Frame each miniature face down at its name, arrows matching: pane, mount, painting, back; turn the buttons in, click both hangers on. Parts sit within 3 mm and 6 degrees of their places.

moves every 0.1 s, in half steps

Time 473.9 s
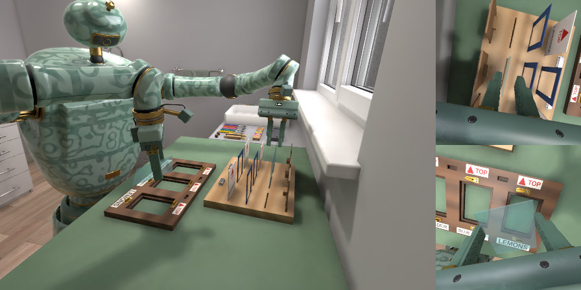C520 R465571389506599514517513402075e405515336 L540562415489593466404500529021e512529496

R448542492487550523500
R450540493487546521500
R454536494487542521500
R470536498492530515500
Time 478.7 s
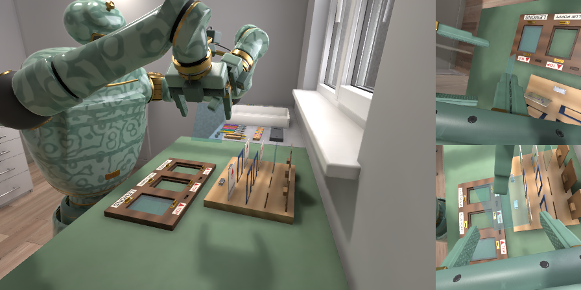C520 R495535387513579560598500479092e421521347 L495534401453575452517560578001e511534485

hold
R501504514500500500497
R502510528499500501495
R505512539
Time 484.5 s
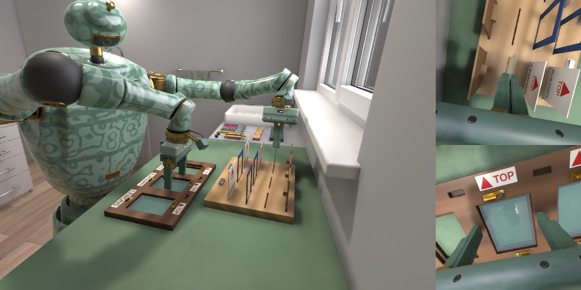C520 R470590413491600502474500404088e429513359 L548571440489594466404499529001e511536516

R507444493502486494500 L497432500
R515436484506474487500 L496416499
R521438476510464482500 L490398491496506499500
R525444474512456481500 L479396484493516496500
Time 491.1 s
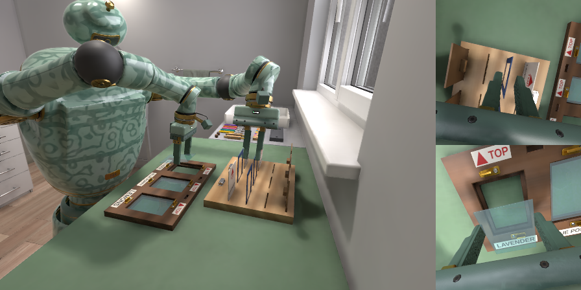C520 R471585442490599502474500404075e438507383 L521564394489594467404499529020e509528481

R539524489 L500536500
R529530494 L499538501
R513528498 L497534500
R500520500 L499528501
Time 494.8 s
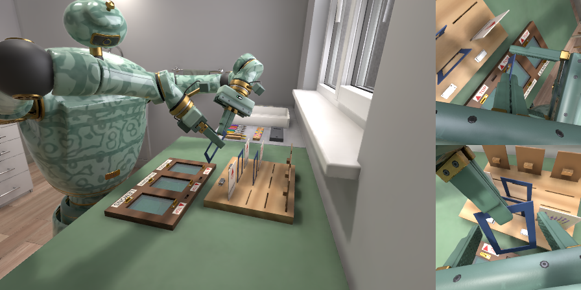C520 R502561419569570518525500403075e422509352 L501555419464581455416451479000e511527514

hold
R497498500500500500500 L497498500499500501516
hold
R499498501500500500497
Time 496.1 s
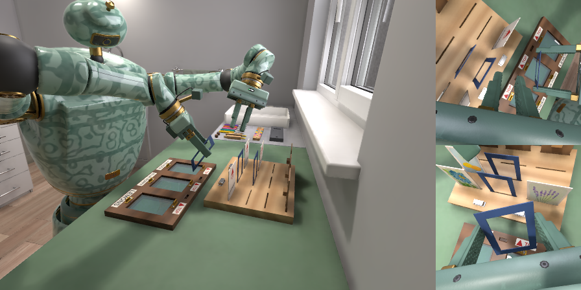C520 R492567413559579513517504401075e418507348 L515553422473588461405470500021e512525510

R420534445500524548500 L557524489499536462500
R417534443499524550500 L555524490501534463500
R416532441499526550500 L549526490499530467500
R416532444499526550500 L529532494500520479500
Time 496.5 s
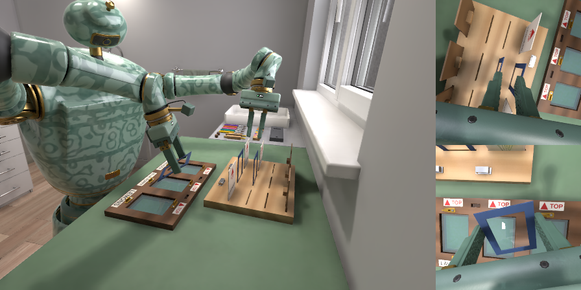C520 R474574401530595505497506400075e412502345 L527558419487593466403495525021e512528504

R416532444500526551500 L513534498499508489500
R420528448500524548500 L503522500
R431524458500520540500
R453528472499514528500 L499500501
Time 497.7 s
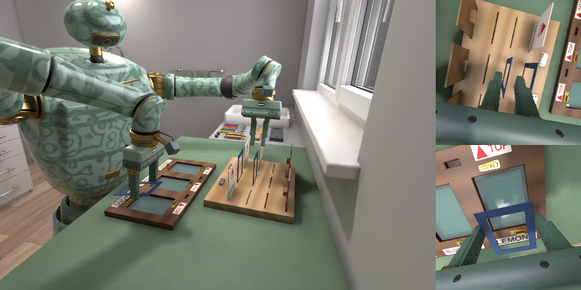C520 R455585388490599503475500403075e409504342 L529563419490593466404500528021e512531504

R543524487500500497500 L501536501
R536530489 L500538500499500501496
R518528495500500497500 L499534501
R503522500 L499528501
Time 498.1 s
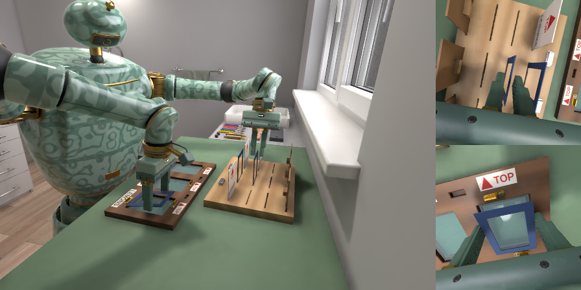C520 R463591385492600503474500403075e413509343 L529572419489593466404499529014e512536505

R496512502 L499514501
R497502500500500500509 L499504501500502500486
R499498501
hold
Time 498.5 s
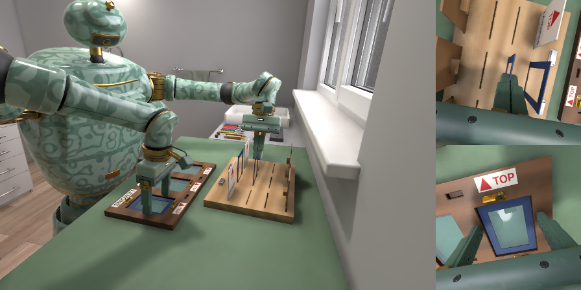C520 R463593385492600503474501403084e413510343 L529574419488593466404499529000e512537505

hold
R500496500 L497494500
R500480500 L497476500
R500458503500498497505 L497456500
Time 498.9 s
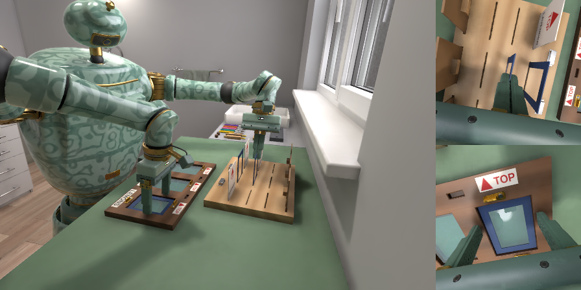C520 R463591385492600503474501403084e413509343 L529572419489593466404499529000e512536505

R513444519499492486500 L499434501
R528440535498486472500 L497414500500498500500
R541444547499480462500 L492400501500494506500
R549448554500476455503 L480396501501490511500
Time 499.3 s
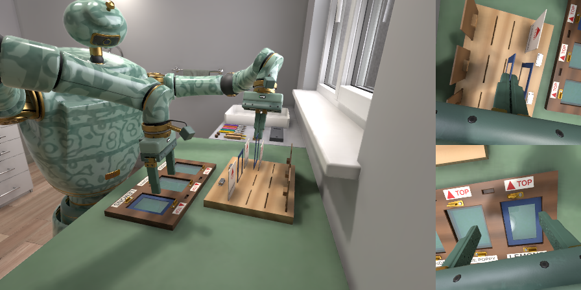C520 R469579392511599502485504401089e411503344 L528555419488593466404498527000e512526503

R549452557500474452500 L456432501501478523500
R550452558500474452500e502490504 L435474501501466533500
R550450561500474452500 L428506503500460540500
R550448561500474452500 L428522503501460541500
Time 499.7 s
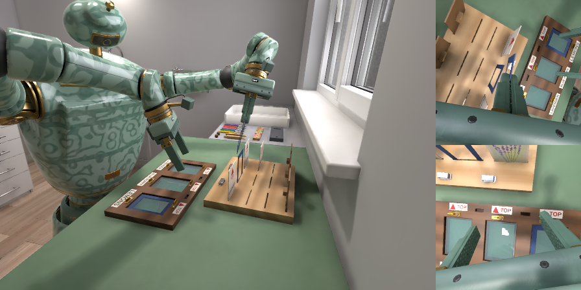C520 R479570402540592506503505400092e412501346 L518546419478590463402480509000e512522506

R545450558500476455500 L429534502501464538500e499520537
R539456550502478459500 L436540500501466535500e498524538
R529466539501484469500 L453532501500474527500
R519480524502490480500 L469520502500484518500
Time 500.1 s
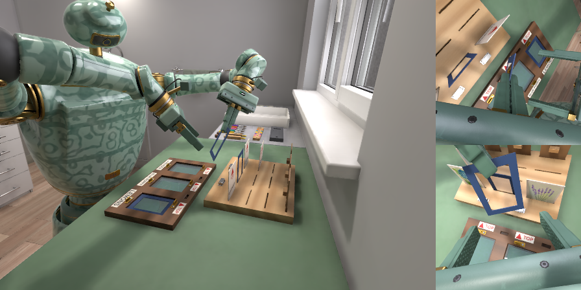C520 R489559415566573515522501402092e414503346 L504554419465583456413454482000e511526513

R508490512501494490500 L483512501
L494504500500498503500
R500498500
hold
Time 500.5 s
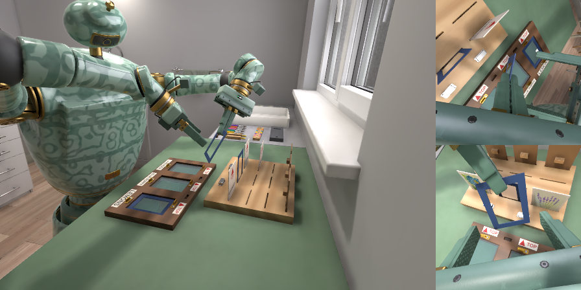C520 R490558416569570517524500403092e414504346 L502555420463581455416450479000e511527514

R501500501500502500497
R513502503
R527504505
R539504510
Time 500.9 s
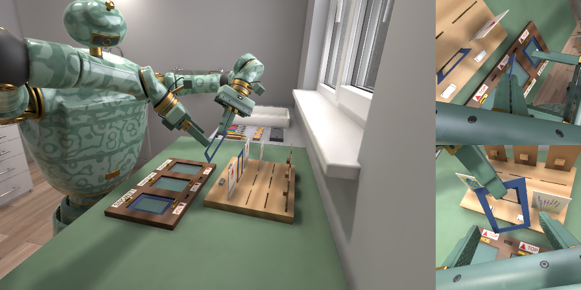C520 R492559417569571517524500403089e417505348 L502555420463581455416450479000e511527514

R545506513500500500496
R539504510
R529502507
R516500503
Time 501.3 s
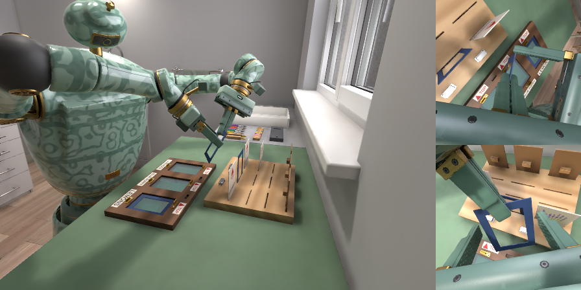C520 R501560419569571517524500403085e422507352 L502555420463581455416450479000e511527514

R504500501501500499488
hold
L499498501500500500516
L499498501
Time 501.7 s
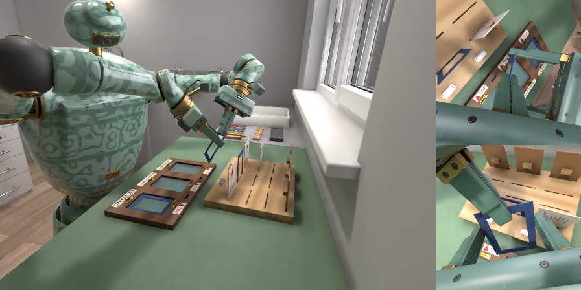C520 R502560419569570517524501403075e422508352 L502555419463581455416450479000e511527514

R499498499500500500497
R499498501
L500496503
L506482511
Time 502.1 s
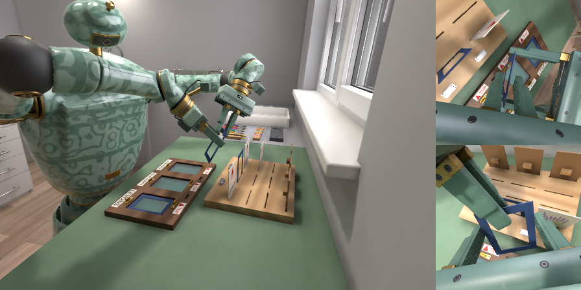C520 R503560419569570517524501403075e422508352 L502555420463581455416450479017e511527515

R494500500 L514468518500502497504
R481512497500502503500 L522472517499512489500
R468524493499504507500 L528488514500522476500
R454530491500512521500 L532506507499532467500
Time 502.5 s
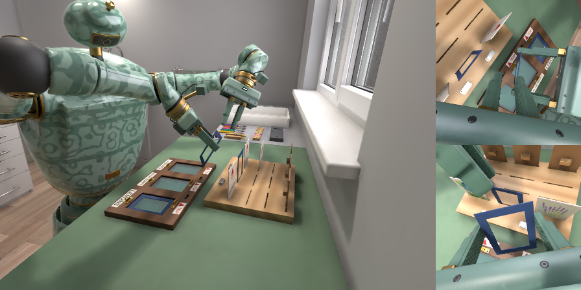C520 R499563419567572516522501403075e421508351 L507551423467584457410458487021e511524515

R444532491499518534500 L531518501501536463500
R437532493500522543500 L533524499499538462500
R432534493500524548500 L531524498499538462500
R430534494499526550500 L528522498501534463500
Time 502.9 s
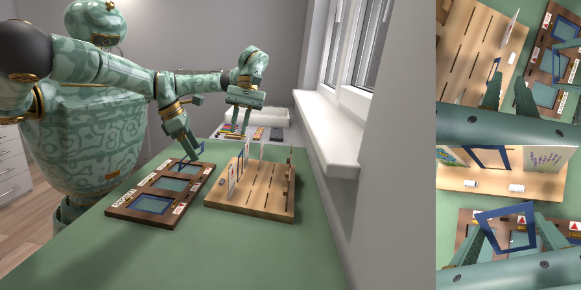C520 R486570417545589508506506400075e421502354 L514555423480591464402484514021e512526511

R430534494499526550500 L525524498499530467500
R427534495500526551500 L515530498500520479500
R427532495502526549500 L506536500
R433528497500524545500 L500524500
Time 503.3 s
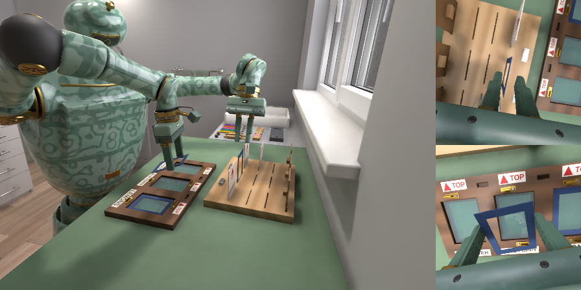C520 R469578415508600503483504402075e423499359 L518563422489594467404500529021e512530510

R443526498500520540500 L500506500499500499500
R459528498500514527500
R477532499501506514500
R492520501500502506500
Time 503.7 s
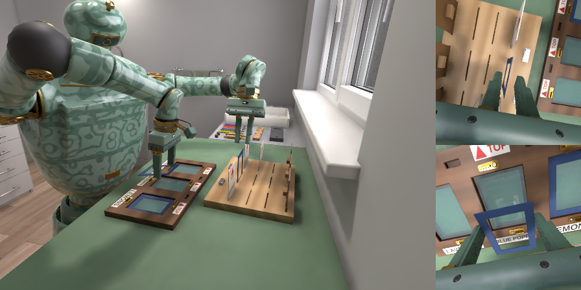C520 R462585415491600503474500403075e426502360 L518563422490594466404500529021e512530510

hold
hold
hold
R519504493 L499512501
R539512489 L499526501501500501496
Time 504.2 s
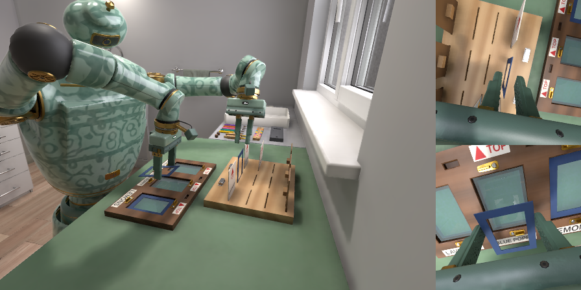C520 R463585415490600503474500403075e426503360 L518564422490594466404501529021e512531511

R543522490499500501500 L499538501
R536528492 L497538500
R518526495499500499500 L497534503
R501522499 L499526501499498501500
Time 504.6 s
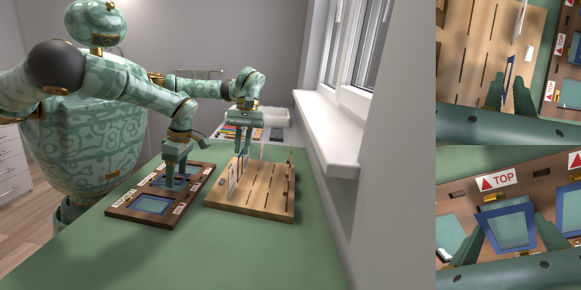C520 R471591413489599502474499403075e430509363 L518572423489594467404499529017e512535511

R496512502 L499514501
R497502503501500499509 L499504501500500500484
hold
hold
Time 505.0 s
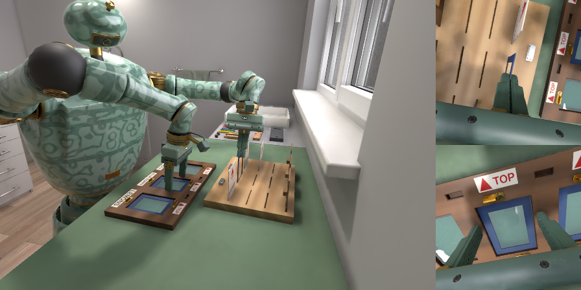C520 R470593413490599502474500403084e430509362 L518574423489594466404499529000e512536512

hold
R499496499 L497494500
R499480499 L497478500
R500460500499498499504 L499456499
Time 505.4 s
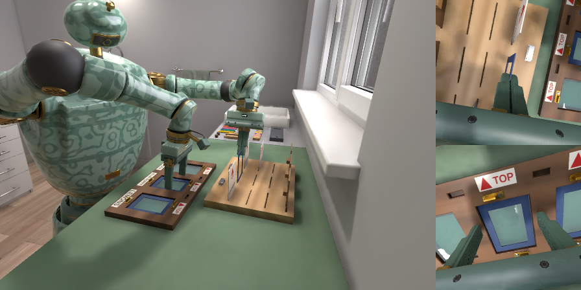C520 R470590413490600502474500403086e430508362 L518571423489594466404499529000e512535511

R507444493502486494500 L499432501
R515436484508474488500 L497414500
R521440476510462482500 L494400495497506497500
R524448476512456481500 L491396489493516496500
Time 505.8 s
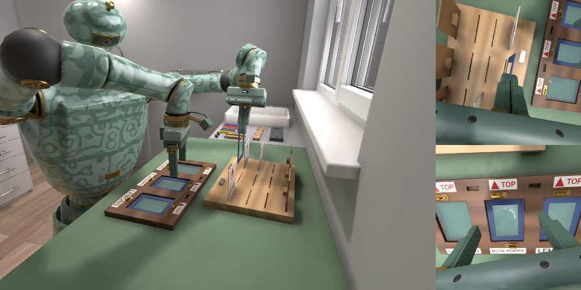C520 R474577409500600507496507400088e425505357 L517552422489593465405501532000e512526509

R525448474513454479500 L483424483487532494500
R527448473514454478503 L477462474481544488500
R527450473514454478500 L474482472479548487500
R525450474513454479500 L471482472479550487500
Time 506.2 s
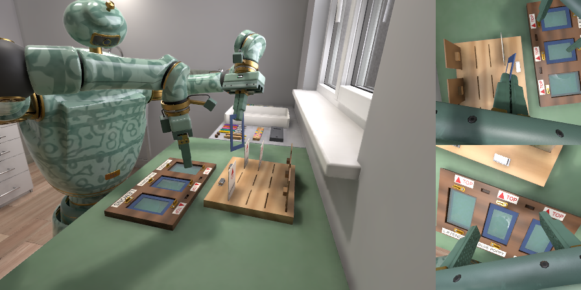C520 R480566402511597520532515407091e418509347 L512543417483589457421514560000e512525506

R524448476513456479500 L471482472479552487500
R524448476511456478500 L473484473478550489500
R524450476511454478500 L473484473478550489500
R523450475513454479500 L473484473478550486500
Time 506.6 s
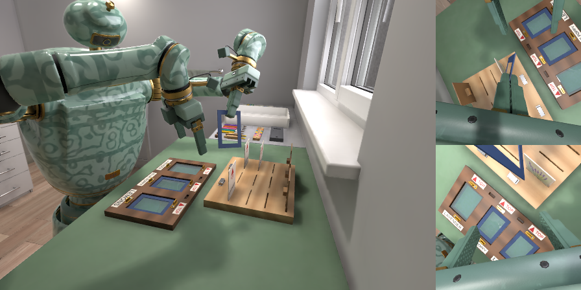C520 R486555397517592534564516425091e414515342 L506540411474583451451532581000e512529501

R523448475513454479500 L470482474478550486500
R523446475513454479500 L470482474478550489500
R521446476513454479500 L472482475478548489500
R521450476513456479500 L472484478479548487500
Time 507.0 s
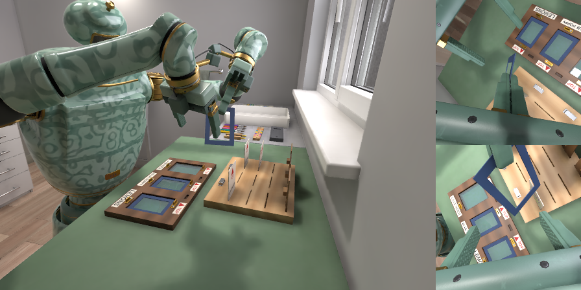C520 R491544391517585550588510453091e415518342 L500536405462578450487549586000e512533493

R519452479511460478500 L472484478479546487500
R516456482510464482500 L475484480481542488500
R510468485508472488500 L481488486487530491500
R508480491505482491500 L488494492491520495500
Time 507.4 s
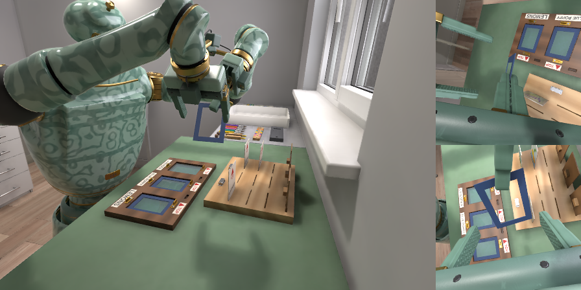C520 R494536387513579560597502477091e420519346 L496533401455575452514559579000e511534486

R503490497502492494500 L493496496496510499500
hold
hold
hold
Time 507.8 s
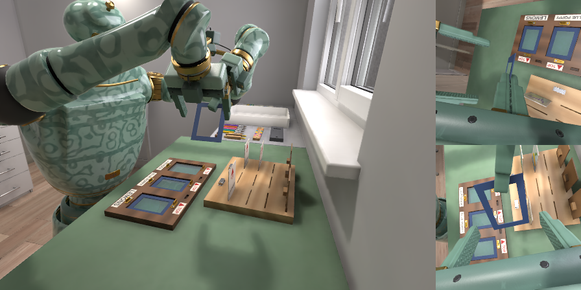C520 R494535386513579560598500479091e420519346 L495533401453574452517560578000e510535485

R501502514
R505506528499500501495
R507510541
R507514546
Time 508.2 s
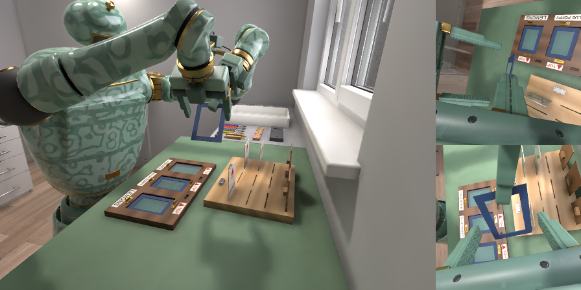C520 R496537393512579560598501479086e422519348 L495533401453574452516560578000e510535485

R507512541e506502508
R505506531
R501502517
R499500507499500499487
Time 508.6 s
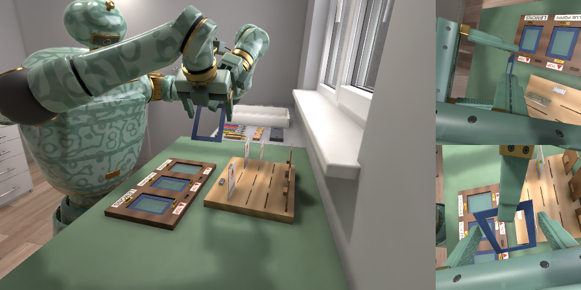C520 R497539399512579560598501479086e424520350 L495533401453574452516560578000e510534485

hold
hold
hold
L499500501500500500516
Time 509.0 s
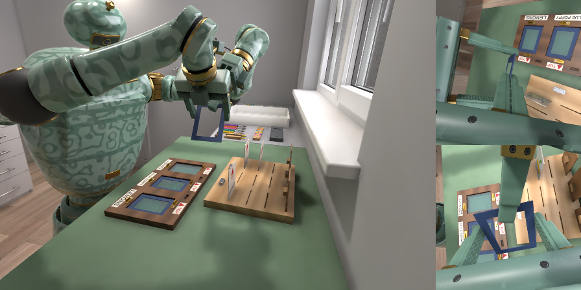C520 R497539399513579559598500479075e423519350 L495533401453574452516560578002e510535485

R499498499500500500497
L499498501
hold
L500496503
L508484509
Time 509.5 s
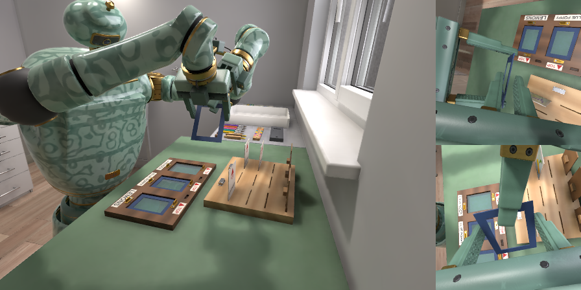C520 R497539398513579559598500479075e423519350 L495533401453574452516560578017e510534485

R499502501 L520472523501496501503
R494512495499504501500 L536482540509480505500
R488524489498512506500 L553504555518460510503
R482532508495526512500 L559526560523444513500
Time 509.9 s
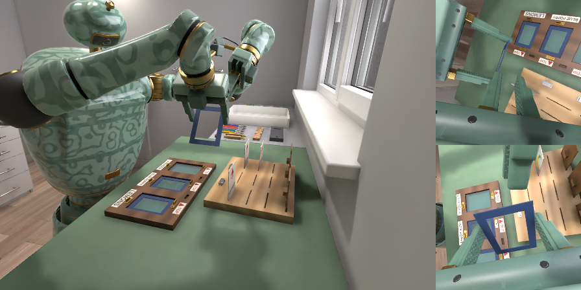C520 R495541397514580558597502475075e422521348 L503531409458576451501555584021e512531493

R478538534490538518500 L559542563526436515500
R475542550487544521500 L558548564528434517500
R472546553486548522500 L561548564528434517500
R471546551486548522500 L559548563528436517500
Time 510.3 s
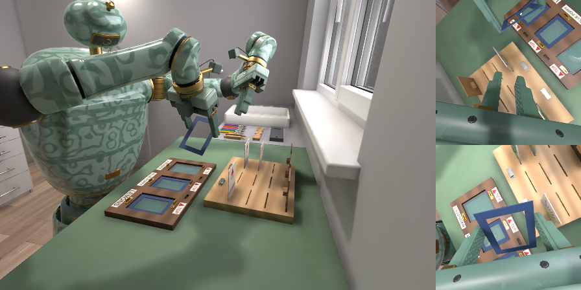C520 R490551406518587545582512445075e420518346 L517541422473582450453534582021e512532510

R469546550484550524500 L558548564529434515500
R469544553486550525500 L559550569529434515500
R468544554487550523500 L558548567528434517500
R468546552487550523500 L553548563526438515500
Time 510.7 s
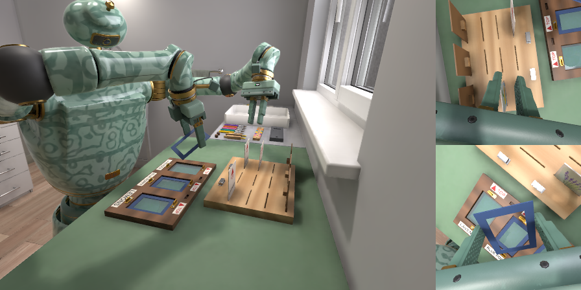C520 R485560416516594531558516420075e423510352 L528551435484589457420514558021e510531520

R469544550486550522500 L543546554523448513500
R468544552484550524500 L528544535515466508500
R466544553486550525500 L512538516506484502500
R466542553487550523500 L503524505503496500500
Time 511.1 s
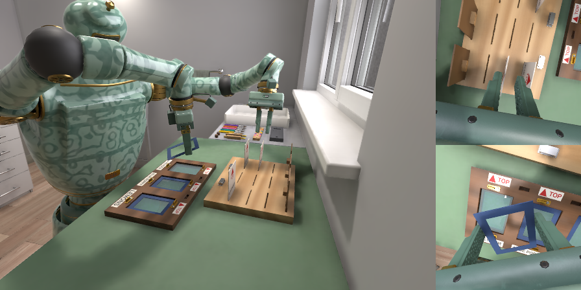C520 R477571430505599513516512402075e430502366 L537562444490593466404500529021e509532524

R468542552486550522500
R468540549487546521500 L499498499
R472536544488540519500
R481536531492528512500e522522538
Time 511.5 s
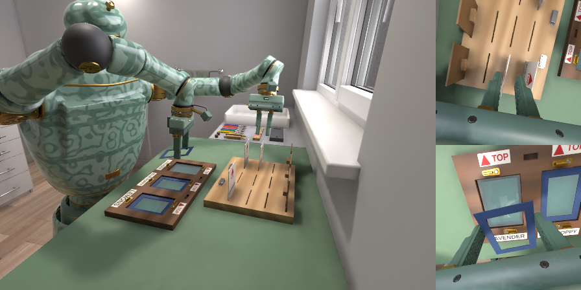C520 R470580440492600504481502402075e435500382 L537563444490594466404500529021e509532524

R490534518495516506500e519538512 Le500498500
R495522506
hold
hold
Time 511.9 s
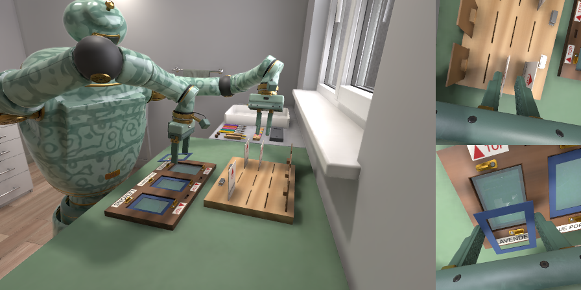C520 R469585443490599502474499403075e438505384 L537563444490594466404500529021e509532524

hold
hold
hold
R520504496 L499512501
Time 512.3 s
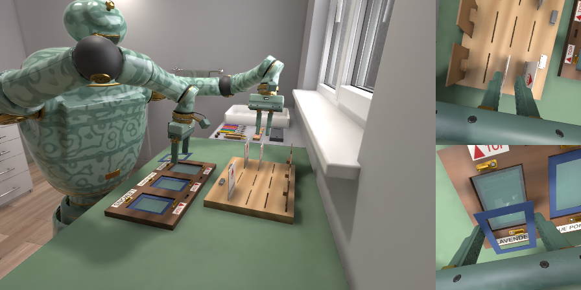C520 R469585443490599502474499403075e438505384 L537563444490594466404500529021e509532524

R539512492503500500500e511532499 L500526500500500500495
R543522490e513540498 L499536499
R535528491e513546498 L499538499500500500493
R515528498e508534499 L497534500
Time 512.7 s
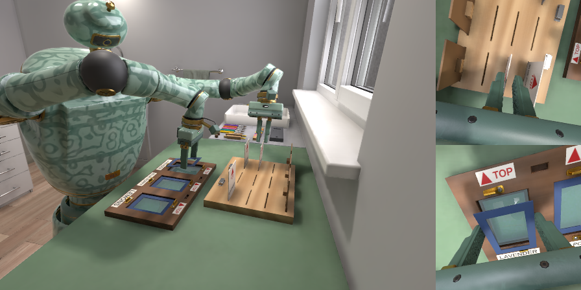C520 R477589440489599503474500403075e440513384 L537570444490594466404500529014e509536525

R501522501e504518501 L497526500
R496510502e501508499 L497514500499500501500
R497502500499500499509 L500504500499500501486
hold
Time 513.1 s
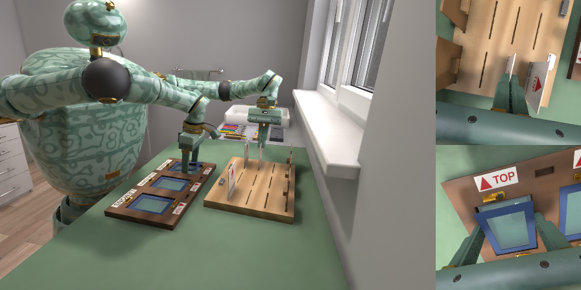C520 R477593441490599503474500403075e441515384 L537574444489593466404499529001e509537525

hold
hold
R499496501 L497496500
R499480501 L497478500
R500460497501498499504 L497454500
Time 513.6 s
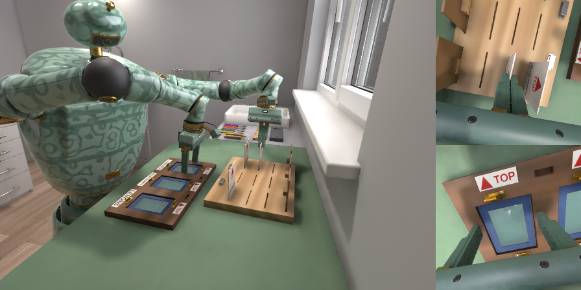C520 R478591441490599502474500403084e441514384 L537572444489593466404499529000e509537525

R505444483505488494500 L497430500
R509436468508474488500 L497416497
R514440454510462482500 L491402492497506497500
R516446445513456479500 L482396484493516496500
